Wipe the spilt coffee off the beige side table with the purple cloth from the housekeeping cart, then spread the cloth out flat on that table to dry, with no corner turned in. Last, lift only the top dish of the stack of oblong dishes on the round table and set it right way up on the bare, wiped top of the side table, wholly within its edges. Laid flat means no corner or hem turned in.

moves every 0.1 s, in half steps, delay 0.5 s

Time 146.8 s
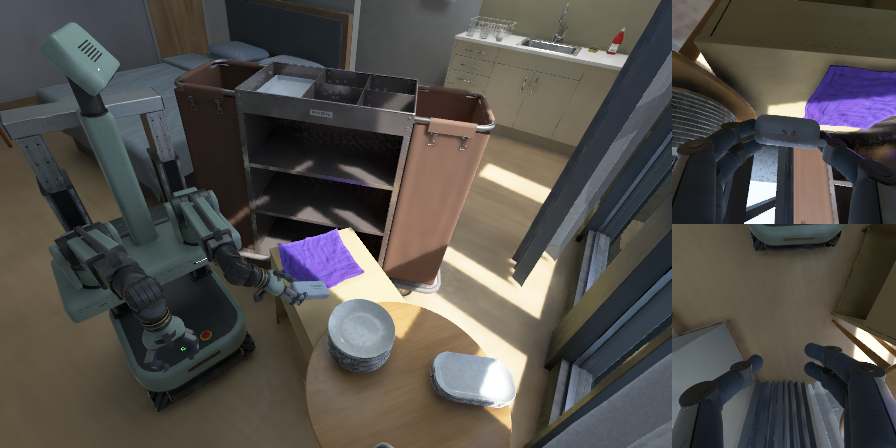C541 R413713357508599493576498566045t500468645i512530647m488530647e391661376 L484726427565568534454500589057t500541645i512465646m488469646e429688427

L479586488515500463500
L488576492508500477500
L494564498
L498552499
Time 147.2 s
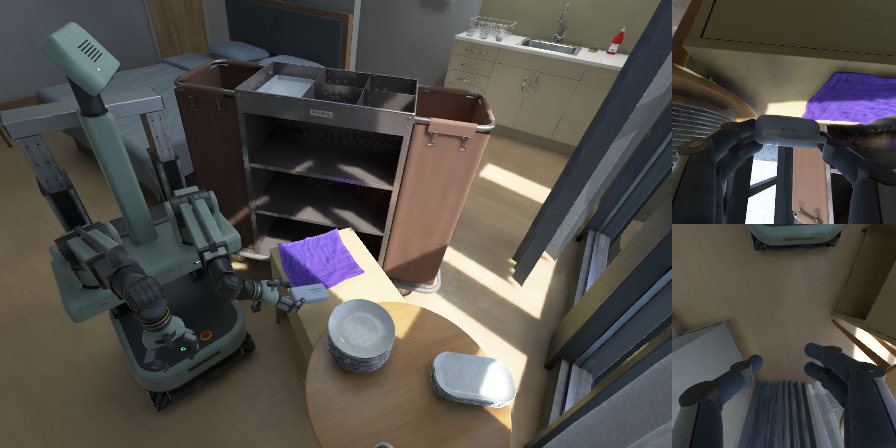C541 R413713357508599493576498566045t500468645i512530647m488530647e391661376 L481736425577550539454501589057t500541645i512465646m488469646e420707422

L498538499
L500524500
L500512500
hold
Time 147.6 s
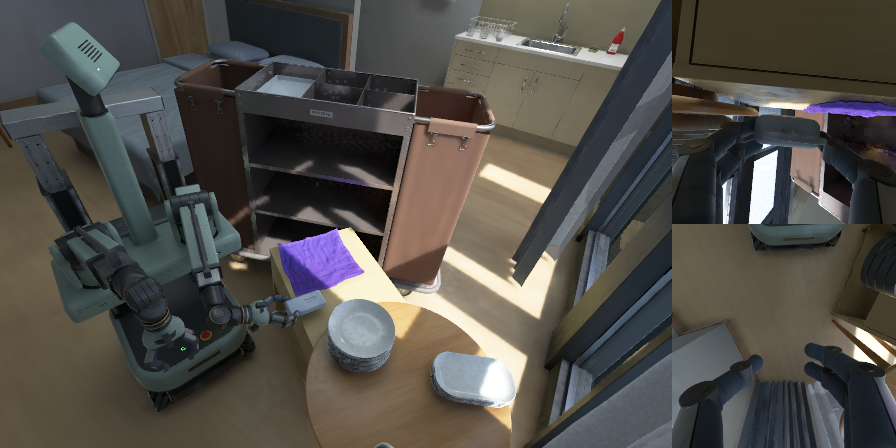C541 R413713357508599493576498566045t500468645i512530647m488530647e391661376 L478750423585530543454504589057t500541645i512465646m488469646e415726419

hold
L500500500502500501500
hold
hold
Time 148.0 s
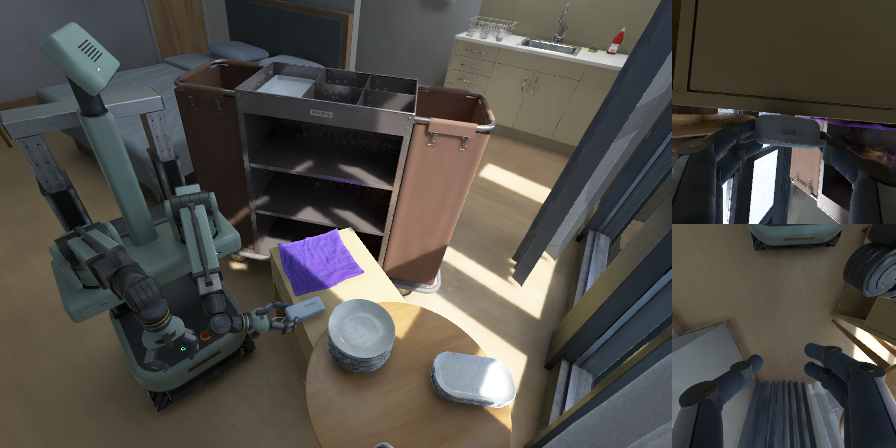C541 R413713357508599493576498566045t500468645i512530647m488530647e391661376 L477757423585530543454504589057t500541645i512465646m488469646e415730418

L500498500500500500500
hold
hold
hold
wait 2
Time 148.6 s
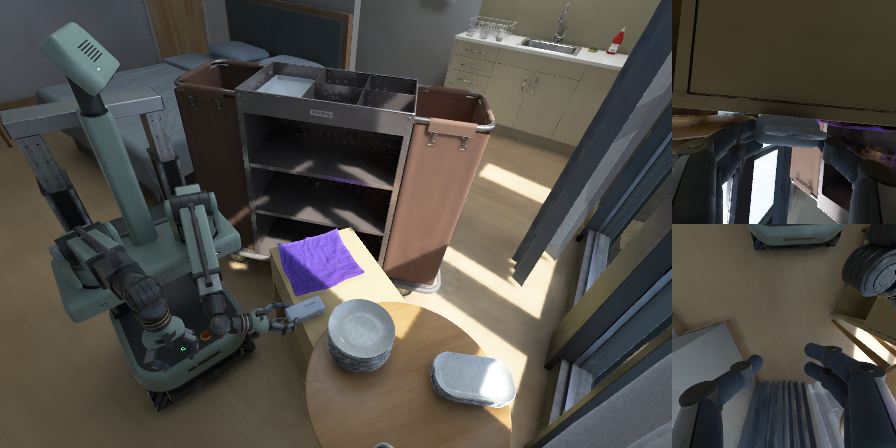C541 R413713357508599493576498566045t500468645i512530647m488530647e391661376 L477757423586529542455504589057t500541645i512465646m488469646e415730418

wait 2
L500498500500500500500t500476495i500522495m500514496
Lt500493499i500507499m500504499
Lt500501500i500499500m500499500
Lt500503500i500497500m500496500
Lt500505500i500494500m500493500
Lt500509500i500489500m500484500
Lt500506500m500482500
Lt500501500i500495500m500482500
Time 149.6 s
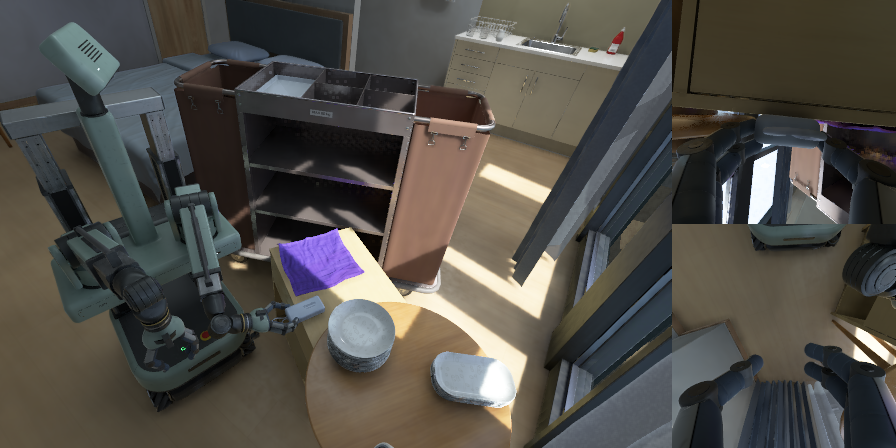C541 R413713357508599493576498566045t500468645i512530647m488530647e391661376 L477757423586530542454505589058t500542645i512464646m488469646e415730419

Lt500497500m500491500
Lm500501500
Lm500505500
hold
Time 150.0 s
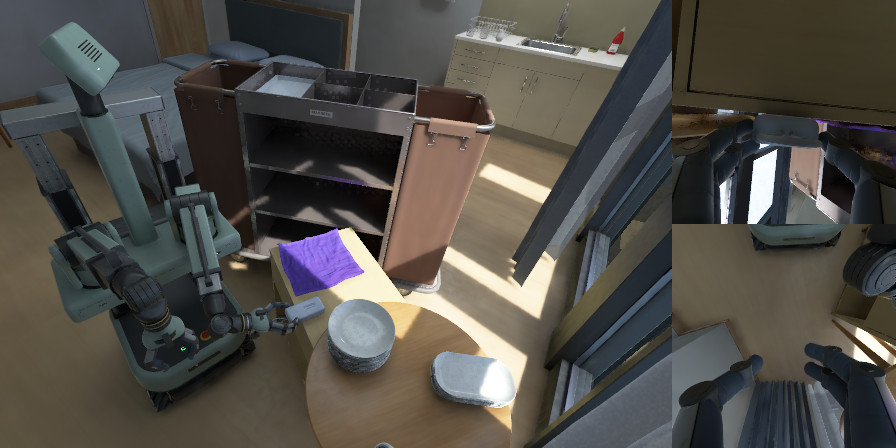C541 R413713357508599493576498566045t500468645i512530647m488530647e391661376 L477757423586530542454505589073t500549645i512456647m488461646e415730419

Lm500503500
hold
L500500500499500502500
L501502502498500508500
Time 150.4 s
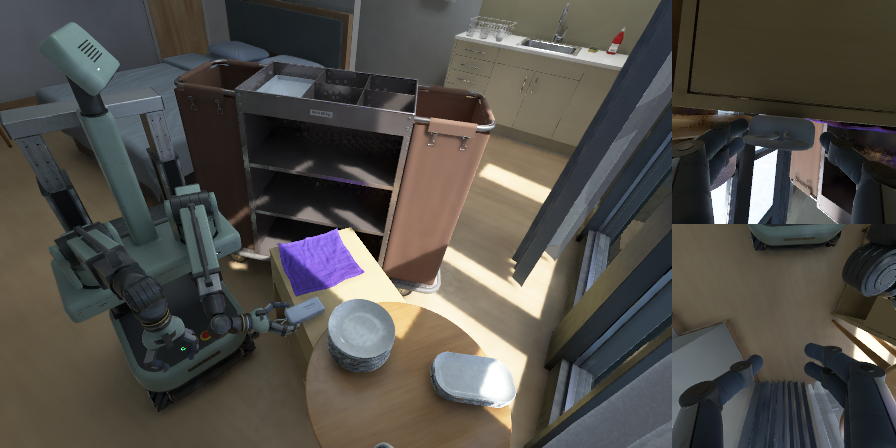C541 R413713357508599493576498566045t500468645i512530647m488530647e391661376 L477757423586530542454504589079t500547645i512453647m488450646e415730418

L505502504496500513500
L507502504495500519500
L507500504493500523500
L507500504493500523500
L505500504492500523500
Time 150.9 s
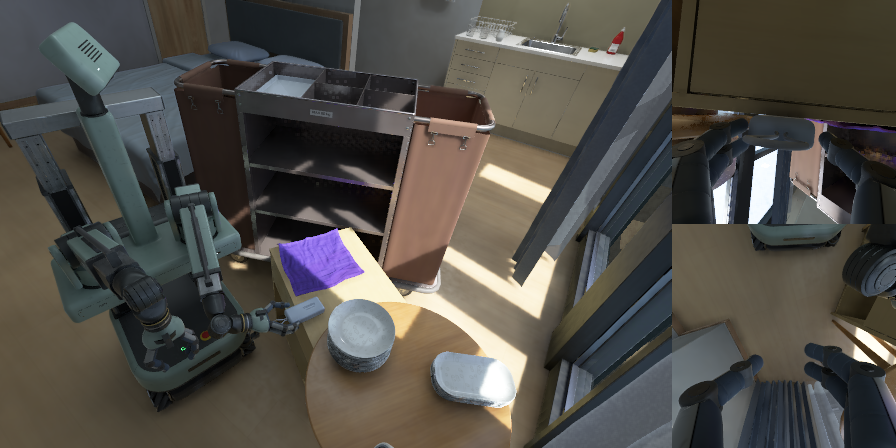C541 R413713357508599493576498566045t500468645i512530647m488530647e391661376 L477757423585530542454504589076t500547645i512453647m488453646e415730419

L505500504492502523500
L505500504492500521500
hold
hold
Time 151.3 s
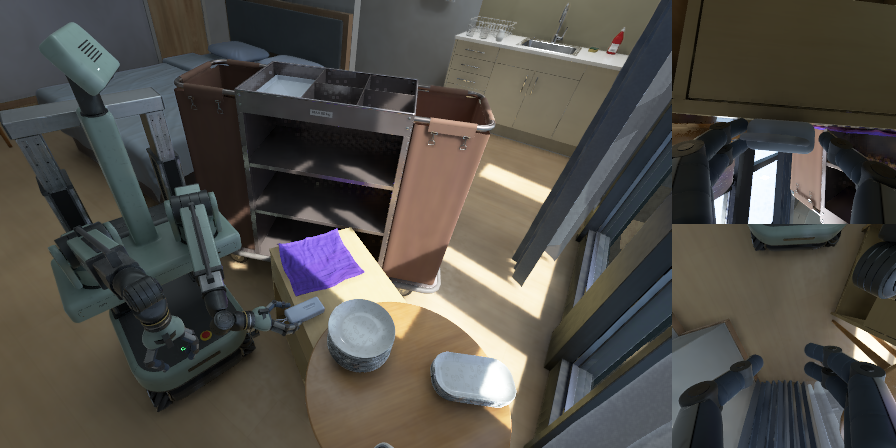C541 R413713357508599493576498566045t500468645i512530647m488530647e391661376 L478758424581541541454502589076t500547645i512453647m488453646e418725420

hold
Li500501500m500502500
L503498497t500496500i500505500m500505500
L504500495m500505500
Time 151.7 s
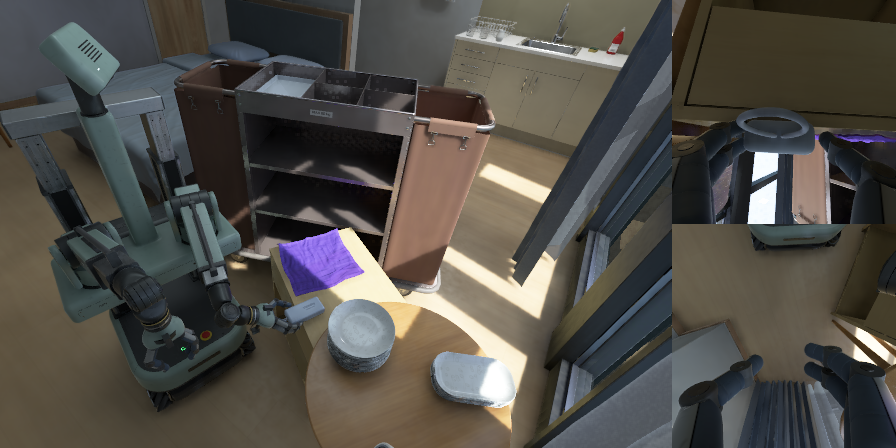C541 R413713357508599493576498566045t500468645i512530647m488530647e391661376 L479758424576553539454500589076t500547645i512453647m488453646e421720422

L504500495i500505500m500505500
Lt500495500i500505500m500505500
L501498498t500495500i500505500m500505500
Lt500495500i500505500m500505500
Lt500500501i500499500m500501500
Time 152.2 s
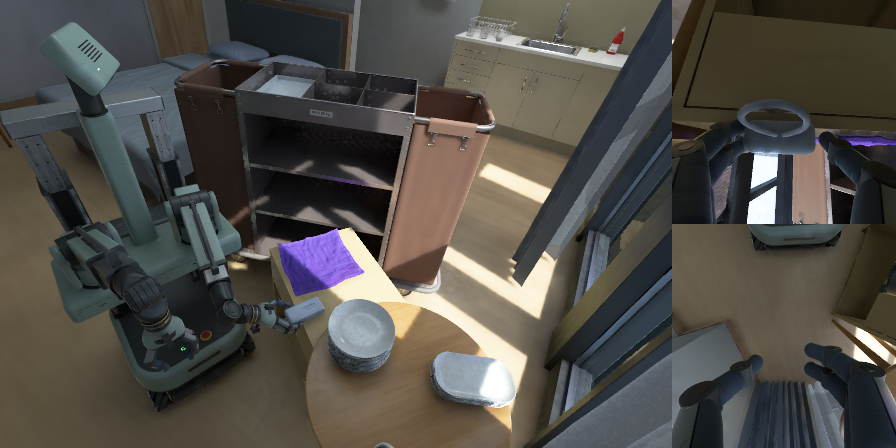C541 R413713357508599493576498566045t500468645i512530647m488530647e391661376 L479759424575554539454500589073t500546645i512456647m488456646e422720421

Lt500488498i500509499m500509499
Lt500475495i500518497m500518497
Lt500465489i500527494m500526494
Lt500467490
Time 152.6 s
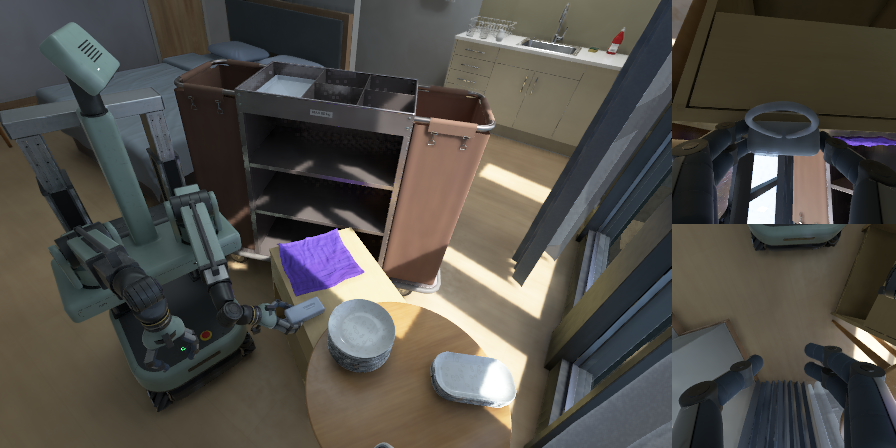C541 R413713357508599493576498566045t500468645i512530647m488530647e391661376 L480759423575554539454500589063t500541645i512460647m488461646e422720421

Lt500466490i500528494m500527494
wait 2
L500490500
L502480501
L505468504
L512458508
L520450512
L525444513
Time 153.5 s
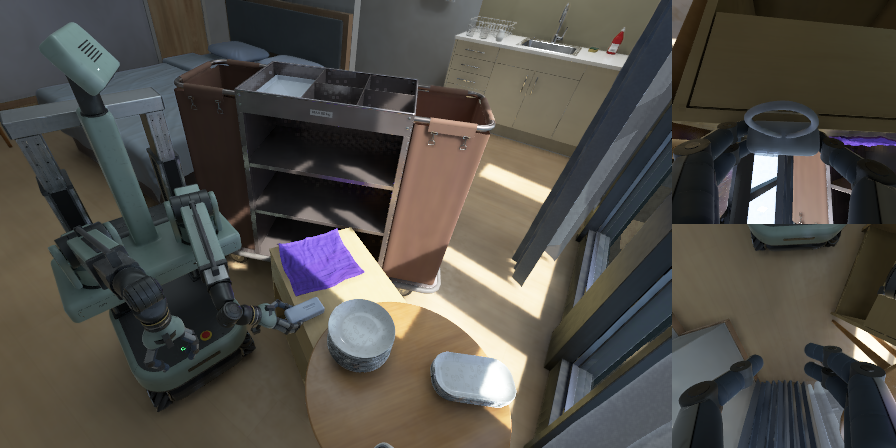C541 R413713357508599493576498566045t500468645i512530647m488530647e391661376 L480759423575554539454500589059t500539645i512461646m488462646e422720421

L531442515
L534442518
L532448518
L529454515
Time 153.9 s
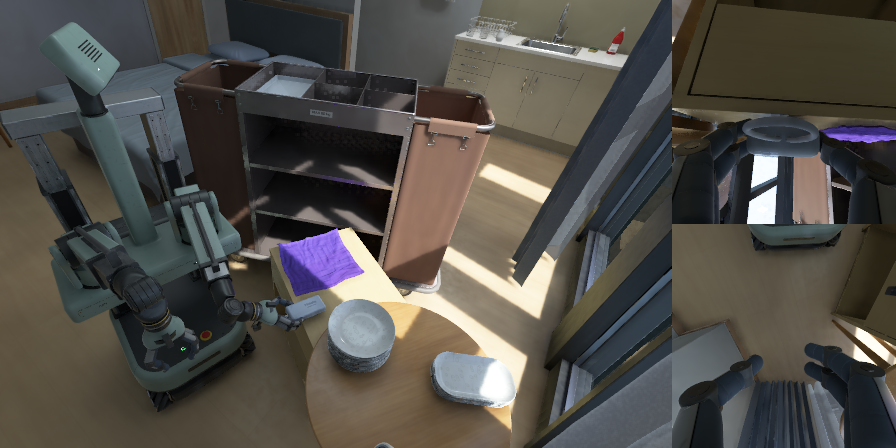C541 R413713357508599493576498566045t500468645i512530647m488530647e391661376 L481753424574554539454500589059t500539645i512461646m488462647e423715422

L520468510
hold
hold
hold
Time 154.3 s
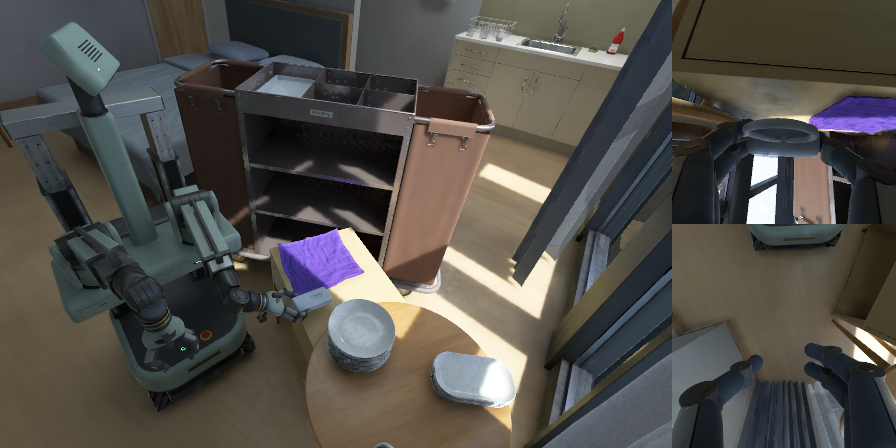C541 R413713357508599493576498566045t500468645i512530647m488530647e391661376 L487744427574555539454500589059t500539645i512461646m488462647e428708424

hold
L502474492489498495500
L505446483474492489500
L510412472455486481500
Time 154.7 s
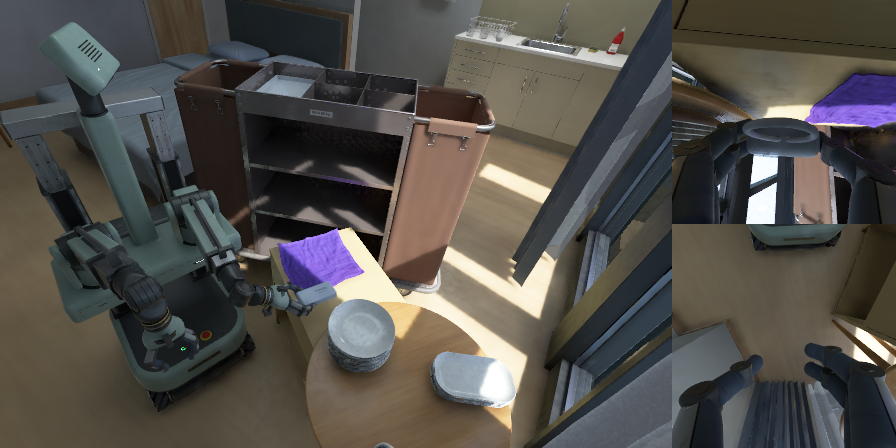C541 R413713357508599493576498566045t500468645i512530647m488530647e391661376 L490740429574554539454500589059t500539645i512461646m488462647e430705425

L514388465440482477500
L516374459426480475500
L518368457417478477500
L521370456410478479500
L526374453407480482500
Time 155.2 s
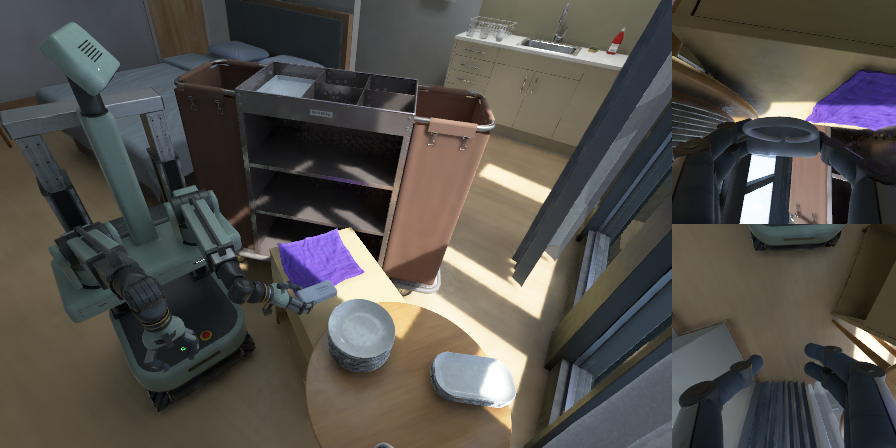C541 R414713357508599493576498566045t500468645i512530647m488530647e391661376 L490733426576555535451513586059t500539645i512461646m488462647e430699425

L535378452405484483500
L545382450404488485500
L553382451406494486500
L558384450410498489500
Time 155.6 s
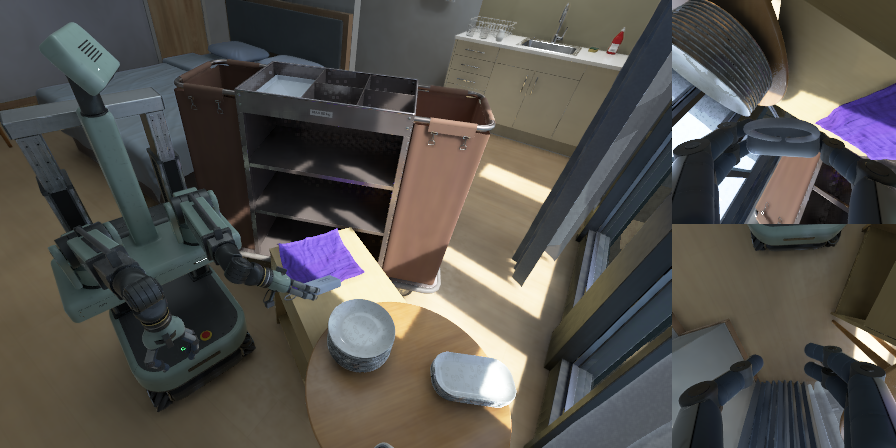C541 R413713357508599493576498566045t500468645i512530647m488530647e391661376 L494712418580558518446556563059t500539645i512462646m488462647e430681427

L562390443411506491500
L565402433415516492500
L572422421423532493500
L580444417430544490500
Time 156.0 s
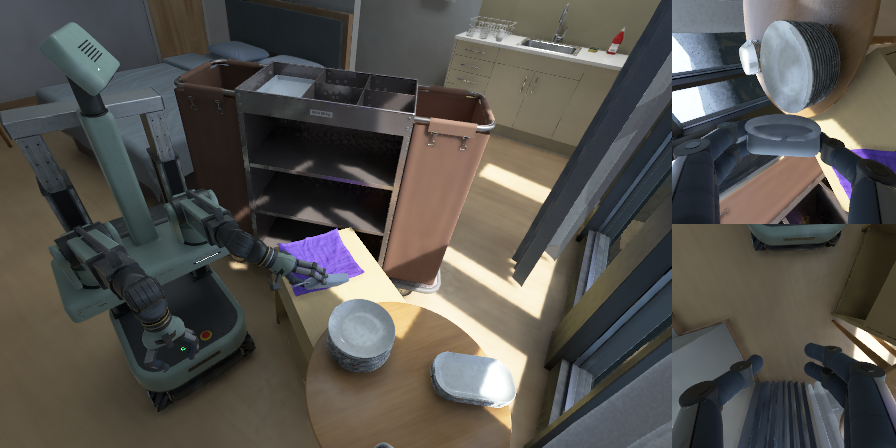C541 R414713357508599493576498566045t500468645i512530647m488530647e391661376 L501692409584554493447583517059t500539645i512462646m488463647e435667432

L587460427437544486500
L592470447443538482500
L595476465445526482500
L599480480440514491500
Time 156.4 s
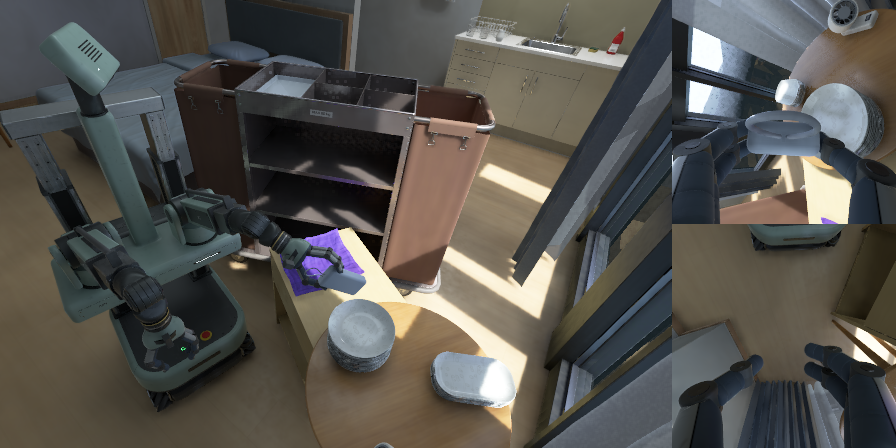C541 R413713357508599493576498566045t500468645i512530647m488530647e391661376 L510676399584542467450585481059t500539645i512462646m488463647e441661435

L600484491437506501500
L604492498435498511500
L611500504430494520500
L616512508427490531500
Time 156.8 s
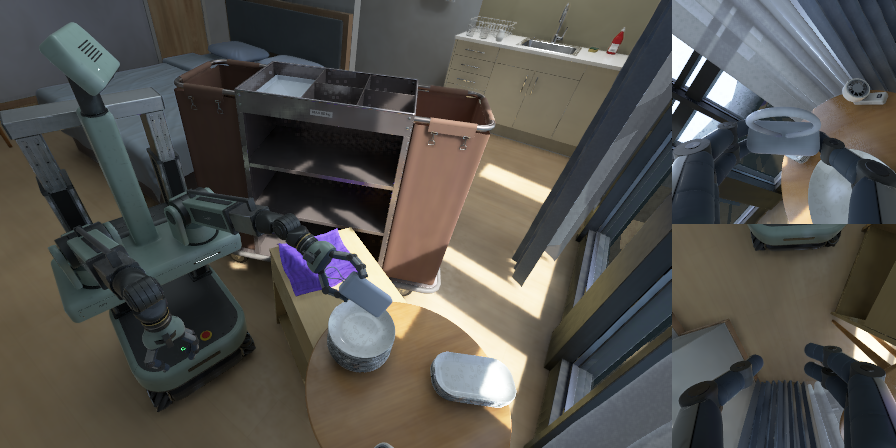C541 R414713357508599493576498566045t500468645i512530647m488530647e391661376 L527668386573515433449577461059t500539645i512462646m488463647e462666440

L623526514424486541500
L623540514426482548500
L618560511432478556500
L603572504440478558500
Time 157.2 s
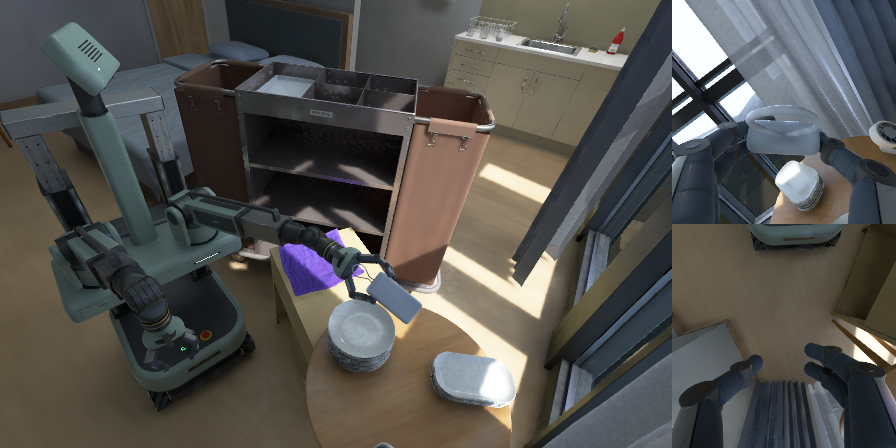C541 R414713357508599493576498566045t500468645i512530647m488530647e391661376 L545666384572492431445555437059t500539645i512462647m488463646e479676438

L578574497454482553500
L556572493466486546500
L542570491476488541500
L536580491482488543500
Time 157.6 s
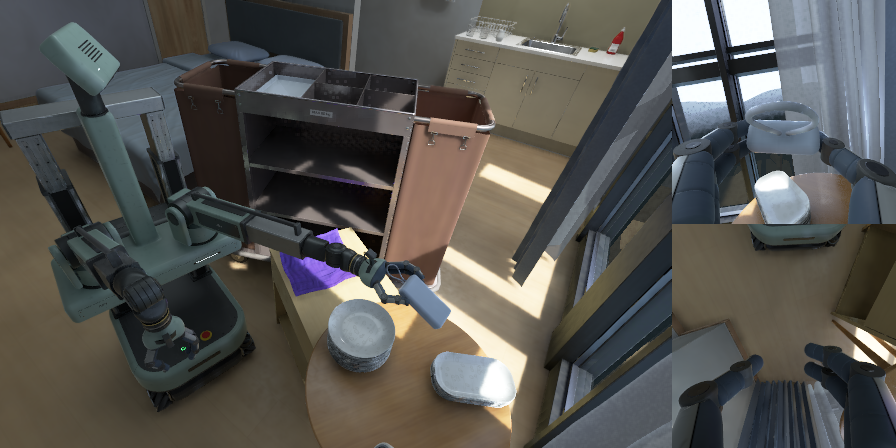C541 R414713357508599493576498566045t500468645i512530647m488530647e391661376 L566673387582486444445508417059t500539645i512462647m488462646e494684433

L530592488486490544500
L522586488489490538500
L513570489491492531500
L506540493
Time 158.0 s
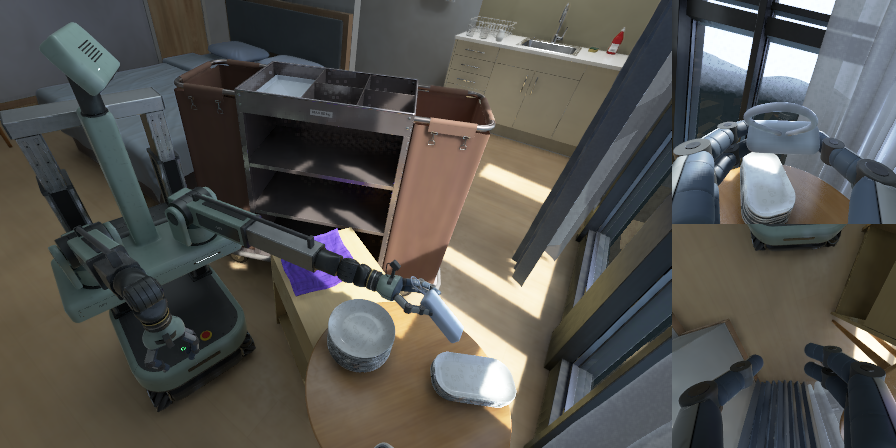C541 R414713357508599493576498566045t500468645i512530647m488530647e391661376 L577685387589497454455476414059t500539645i512462647m488462646e501688428

hold
hold
hold
hold
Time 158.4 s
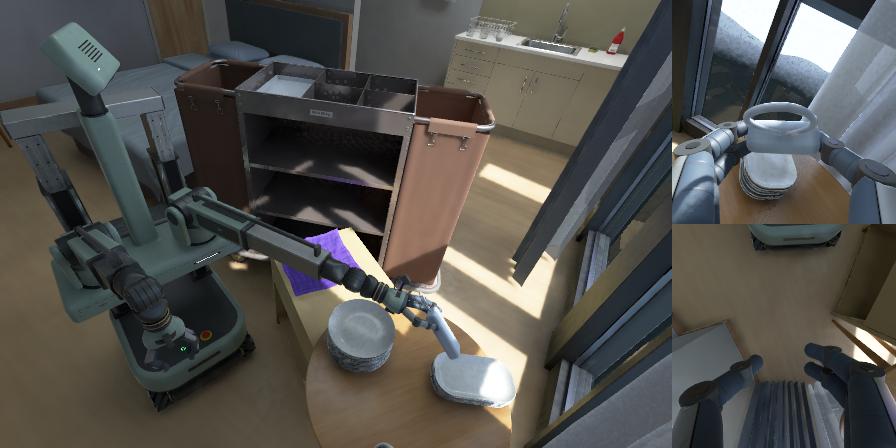C541 R414713357508599493576499566045t500468645i512530647m488530647e391661376 L583702385590517460470459414059t500539645i512461647m488462646e506693422

hold
L498494499498500499500
hold
L498492499
L498494499500500500500
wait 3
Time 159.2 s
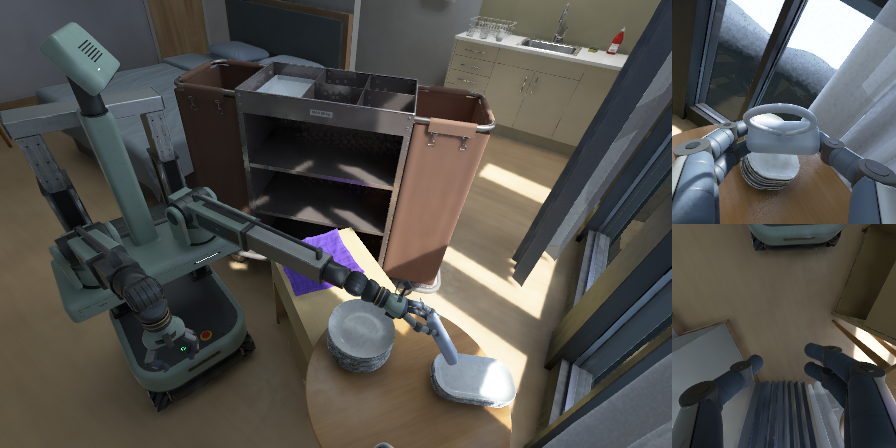C541 R414713357508599493576498566045t500468645i512530647m488530647e391661376 L583705384590519461472457414059t500539645i512461647m488462646e507694421

L501512498501504496500
L502530494505508491500
L502548492506512487500
L500550492506512487500
L500544494505510491500
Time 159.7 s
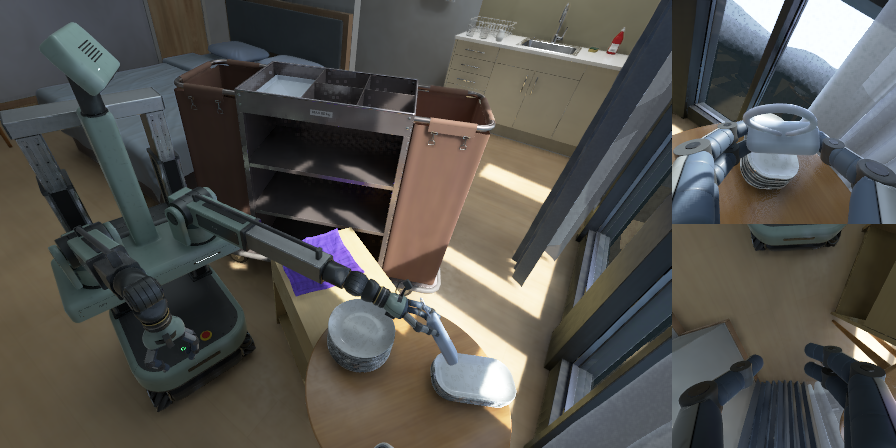C541 R414713357508599493576498566045t500468645i512530647m488530647e391661376 L583705384590520461472457414059t500539645i512461647m488462646e507693421

L499532498
L501522502501500498500
L502514507498496499500
L505508512498492501500
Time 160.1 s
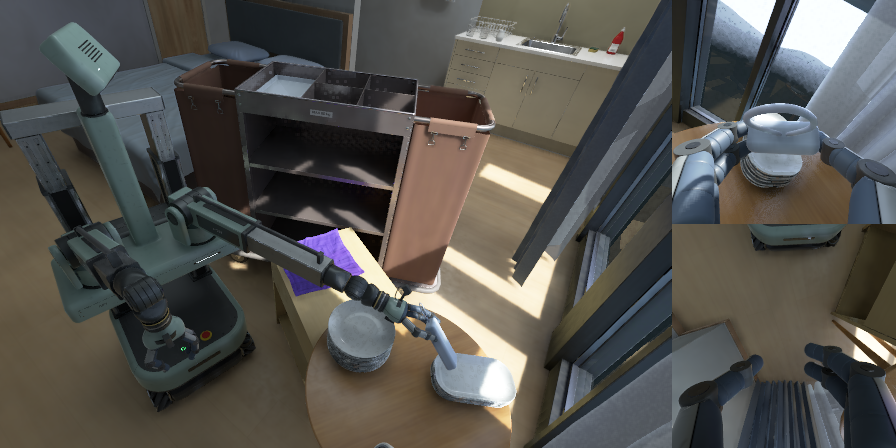C541 R414713357508599493576498566045t500468645i512530647m488530647e391661376 L584712383588516456465461415059t500539645i512461647m488462646e508701422

L506502514495490503500
L509498519495490503500
L510496522495488503500
L509494526498490506500
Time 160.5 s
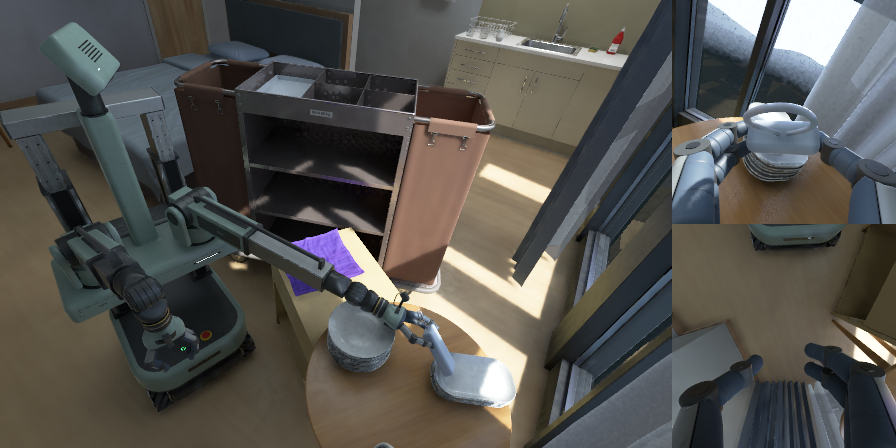C541 R414713357508599493576498566045t500468645i512530647m488530647e391661376 L584717383588515455463463415059t500539645i512461647m488462646e508706422

L507492527500490506500
L506492531502490507500
L505492533502490507500
L503492534500488508500
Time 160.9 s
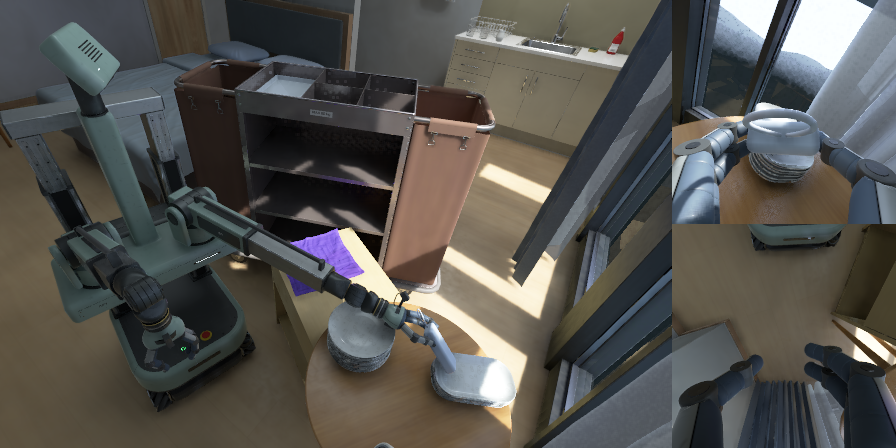C541 R414713357508599493576498566045t500468645i512530647m488530647e391661376 L585718385590516459468460414059t500539645i512462647m488462646e508707422

L501490534500484508500
L500492531497482510500
L502494530499482510500
L501494525497482510500
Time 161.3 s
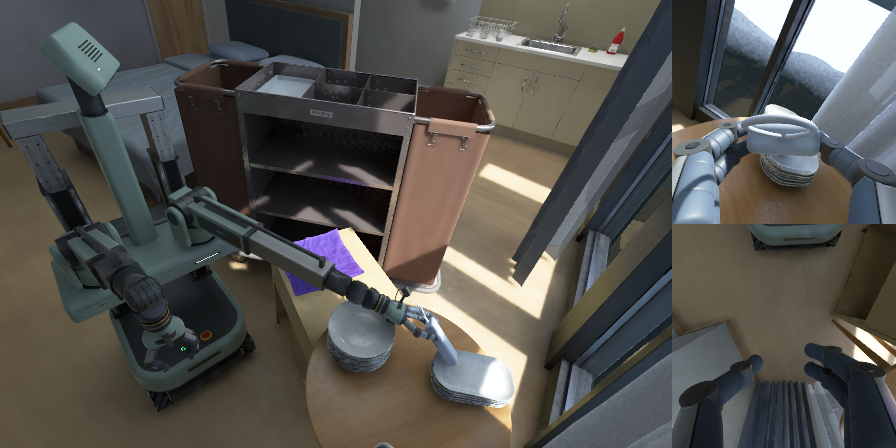C541 R414713357508599493576498566045t500468645i512530647m488530647e391661376 L587717390592519465475459412059t500539645i512462647m488462647e509704424

L502494521498484508500
L500494515
hold
L499496504
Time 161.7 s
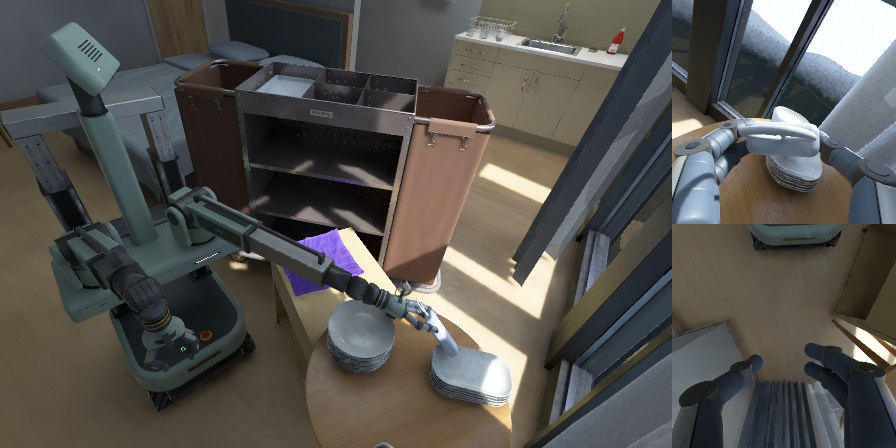C541 R414713357508599493576498566045t500468645i512530647m488530647e391661376 L587716396593524473485457411059t500539645i512462647m488462647e508701425

L499496502502498501500
hold
hold
hold
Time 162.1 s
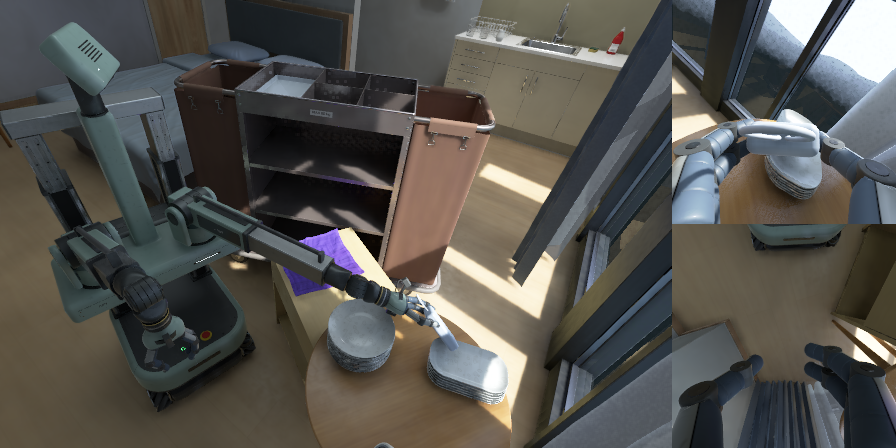C541 R414713357508599493576498566045t500468645i512530647m488530647e391661376 L588716399594526479492455411059t500539645i512462647m488462647e508700424

L492494491498500506500
L486492484495500509500
L483494479491500510500
L483498479491498510500
L488504490492496506500
L492506500493494504500
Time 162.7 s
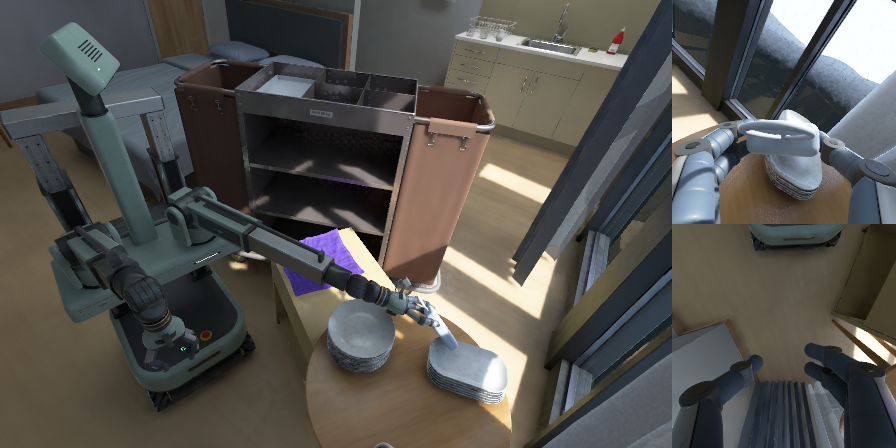C541 R414713357508599493576498566045t500468645i512530647m488530647e391661376 L588716399594526479493455411059t500539645i512462647m488462647e508699424

L494506513495490503500
L495502519497486503500
L492500523497482503500
L489498526496480505500
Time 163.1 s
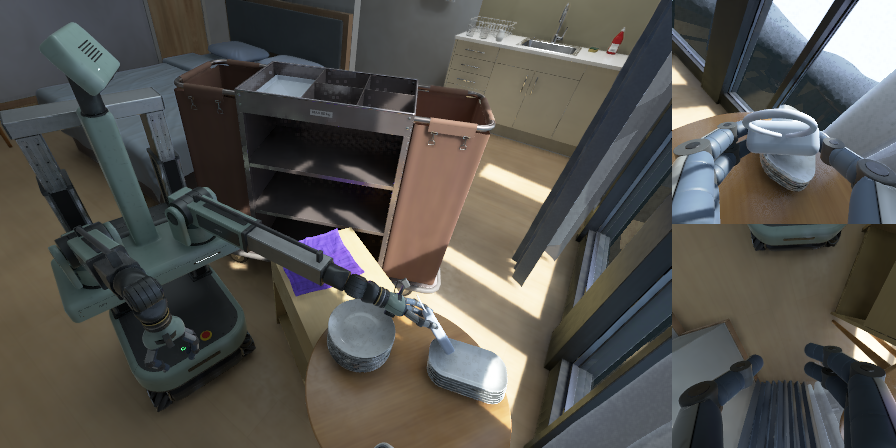C541 R414713357508599493576499566045t500468645i512530647m488530647e391661376 L585716396593531478496450413059t500539645i512461647m488462647e507697421

L487496530496478505500
L486494527498478508500
L486494527497478510500
L487492525495478509500
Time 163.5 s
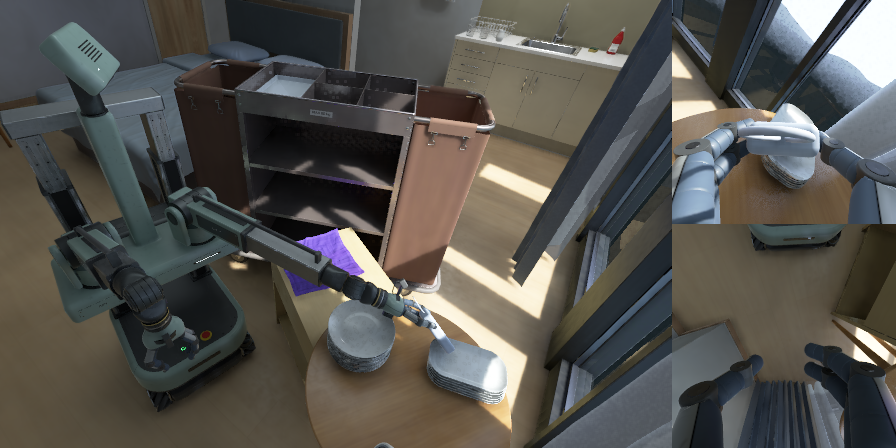C541 R413713357508599493576498565045t500468645i512530647m488530647e391661376 L584717397593531482502447415059t500539645i512462647m488462647e505698421

L486492527495476509500
L484494527495476509500
L480494526497476510500
L478496525498478508500
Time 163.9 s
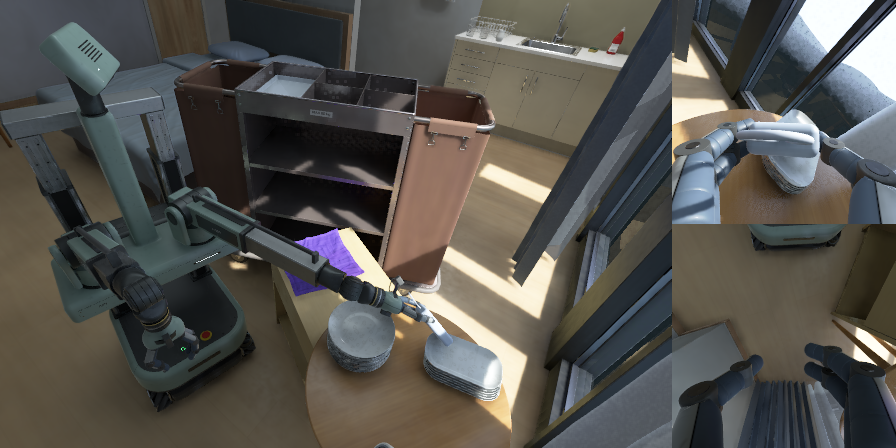C541 R414713357508599493576498566045t500468645i512530647m488530647e391661376 L582717402594534493513445418059t500539645i512462647m488462647e503696419

L478496525498478508500
L480496526496480507500
L486496519498486506500
hold
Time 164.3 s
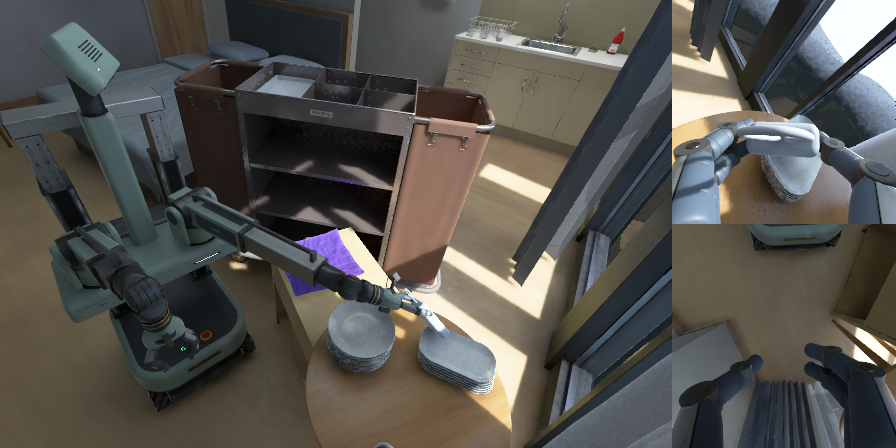C541 R414713357508599493576498566045t500468645i512530647m488530647e391661376 L580716407593538504526443422059t500539645i512462647m488462647e502693418

hold
L500498500501498502500
hold
hold
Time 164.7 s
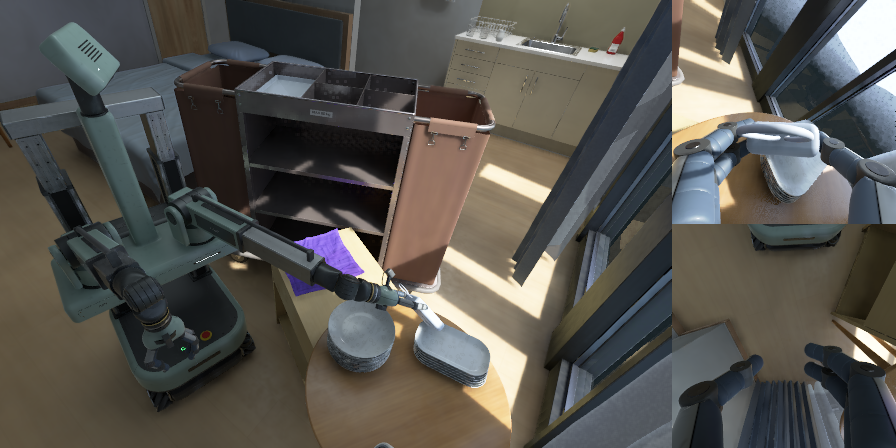C541 R413713357508599493576498566045t500468645i512530647m488530647e391661376 L576715411590541513537442428059t500539645i512462647m488462647e500691417

L492500512501496504500m500527492
L484498527
L476498539500494506500
L474500547500492506500
L472500546500490508500
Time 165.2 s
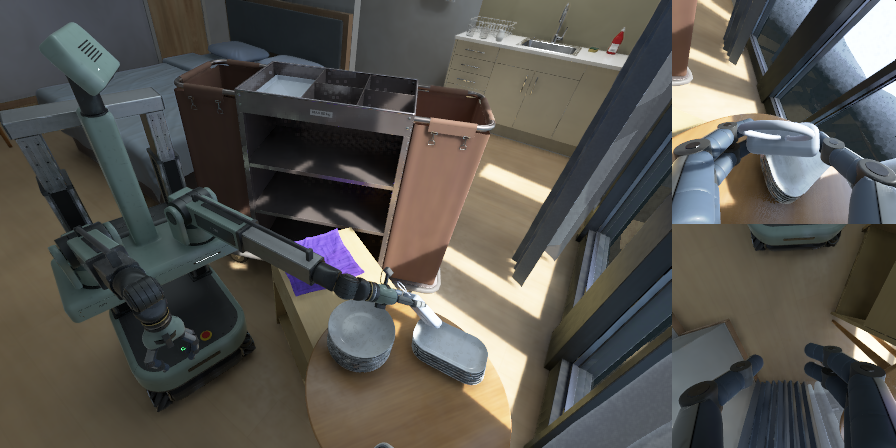C541 R413713357508599493576498566045t500468645i512530647m488530647e391661376 L576715412590541515539442429059t500539645i512462647m488462647e500691416

L472500546500490508500
L471500544500492508500
L470500546500492506500
L469498543500492506500
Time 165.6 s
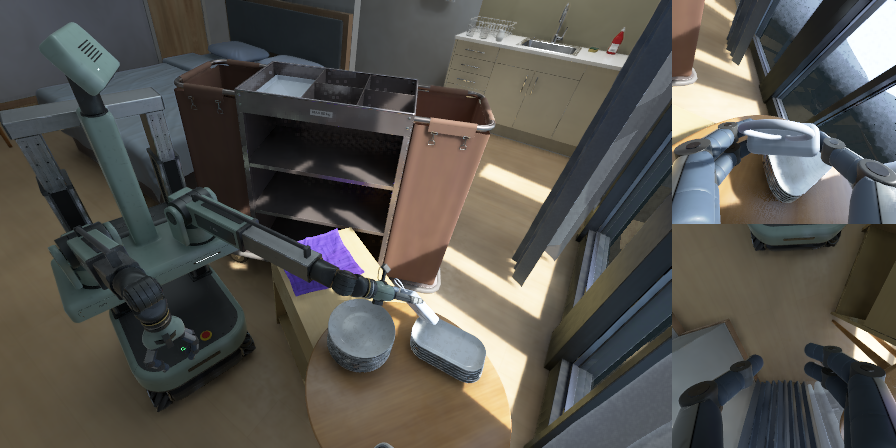C541 R413713357508599493576498566045t500468645i512530647m488530647e391661376 L573715417589543517541441430059t500539645i512462647m488463647e497690420

L469498543500490508500
L467498543500490508500
L467498543500490508500
L465498542500492508500
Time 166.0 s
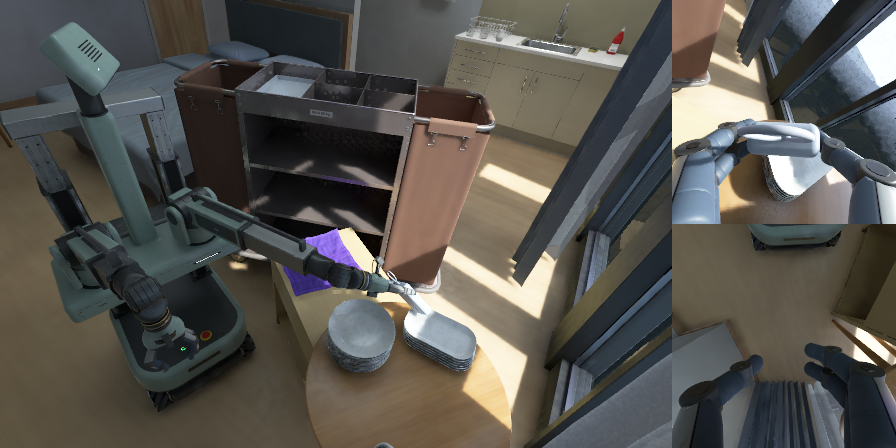C541 R413713357508599493576498566045t500468645i512530647m488530647e391661376 L569715423587545519545442433059t500539645i512462647m488463647e495689424

L466498540500492508500
L466498538500492506500
L470498533500492506500
L479500523
